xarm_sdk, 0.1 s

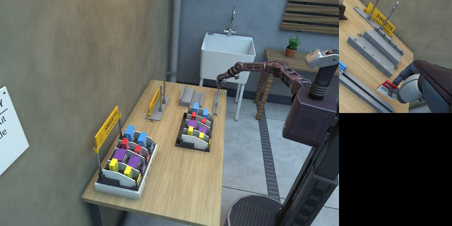R 583 -440 91, 10 3 -99, 96 25 11, 0, tips 13 34 104, 15 46 106, 6 37 57, -8 33 51, -17 32 48. Base. Camera 228 1135 965, 35 -73 -58, -89 -45 4
arm.set_servo_cartesian([583.2, -440.3, 90.6, 173.8, -0.2, 104.8])
arm.set_gripper_position(0)
arm.move_thumb(12.7, 33.8, 104.0)
arm.move_index(14.6, 46.0, 105.5)
arm.move_middle(5.6, 36.7, 56.8)
arm.move_ring(-8.4, 33.3, 51.2)
arm.move_little(-17.0, 32.0, 47.7)
base.move(0.0, 0.0, 0.0)

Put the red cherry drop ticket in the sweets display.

arm.set_servo_cartesian([561.4, -381.7, 102.9, 173.6, -0.9, 104.8])
arm.move_thumb(13.6, 40.6, 101.8)
arm.move_index(15.0, 39.5, 103.0)
arm.move_middle(5.6, 36.7, 57.2)
arm.move_ring(-8.6, 33.4, 50.9)
arm.move_little(-16.2, 32.1, 48.1)
base.move(-0.1, 0.2, 0.0)
